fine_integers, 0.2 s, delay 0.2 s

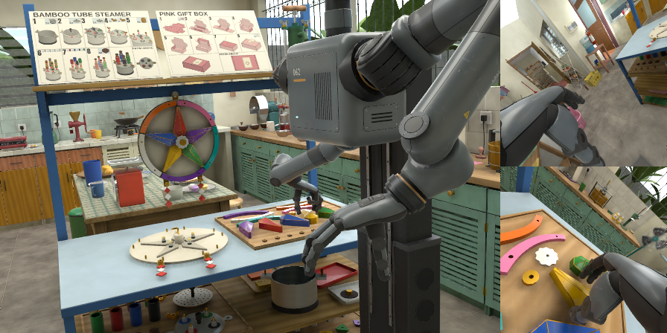R -177 -591 875, 0 0 -100, -100 2 0, 56, tips 16 10 124, 27 82 125, 6 83 125, -13 40 67. L 300 368 1083, 18 -10 -98, -86 47 -20, 96, tips 17 13 122, 29 -106 123, 6 -107 125, -18 -107 121. Base. Camera 698 952 1381, -38 -91 -18, -92 40 -7
-17745,-59147,87530,21987,-22433,-51,5554,1641,1049,12371,2677,8222,12500,560,8285,12465,-1311,4037,6685,29992,36780,108258,-15424,26056,-2663,9600,1686,1265,12196,2906,-10597,12349,560,-10689,12459,-1799,-10702,12099,0,0,0

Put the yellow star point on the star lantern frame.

-18154,-58948,86453,22030,-22467,61,5531,1640,1000,12323,2684,8202,12499,560,8286,12478,-1331,4046,6695,29991,36790,108258,-15422,26055,-2666,9600,1683,1261,12197,2905,-10594,12350,560,-10686,12460,-1800,-10704,12098,0,-1,-1
